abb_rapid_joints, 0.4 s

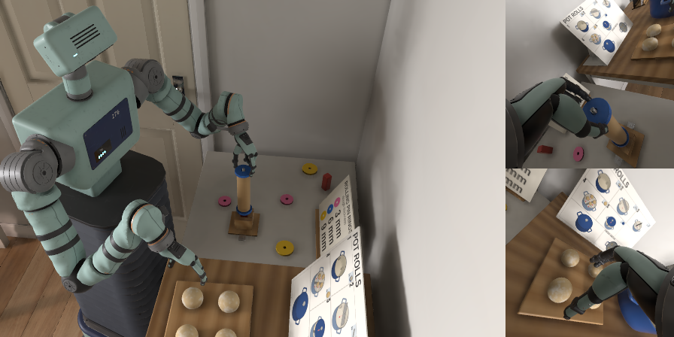R joints 22 15 -9 130 63 -141 76, 427 -190 242, 0 0 -100, 100 0 0, 81, tips 13 -10 103, 18 89 104, 3 90 105. L joints 18 27 1 133 87 -125 70, 398 196 263, -6 -26 -96, -97 22 0, 31, tips 13 -10 104, 13 -69 105, 5 -38 53. Torso joints 317. Base. Camera 872 -745 1262, -31 66 -69, 90 43 0
T_ROB_R: MoveAbsJ [22.2,14.8,-8.9,129.8,62.6,-140.6,76.1], vmax, fine, tool0;
T_ROB_R: g_MoveTo 80.6;
T_ROB_R: Set_thumb [12.6,-10.3,103.3];
T_ROB_R: Set_index [17.8,89.0,104.3];
T_ROB_R: Set_middle [3.4,89.6,105.3];
T_ROB_L: MoveAbsJ [18.2,27.2,0.5,133.0,86.7,-124.9,69.6], vmax, fine, tool0;
T_ROB_L: g_MoveTo 31.4;
T_ROB_L: Set_thumb [13.1,-9.6,104.3];
T_ROB_L: Set_index [12.9,-69.4,105.2];
T_ROB_L: Set_middle [5.1,-37.9,52.8];
Set_torso [317.0];
Set_base [0.0,0.0,0.0];

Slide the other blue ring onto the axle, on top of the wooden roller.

T_ROB_R: MoveAbsJ [22.3,14.8,-8.9,129.8,62.7,-140.7,76.2], vmax, fine, tool0;
T_ROB_L: MoveAbsJ [17.4,26.1,0.6,132.6,85.4,-124.3,68.1], vmax, fine, tool0;
T_ROB_L: g_MoveTo 35.0;
T_ROB_L: Set_thumb [13.4,-6.5,104.4];
T_ROB_L: Set_index [12.7,-72.5,105.3];
T_ROB_L: Set_middle [5.1,-37.9,52.7];
Set_base [0.0,0.1,0.0];
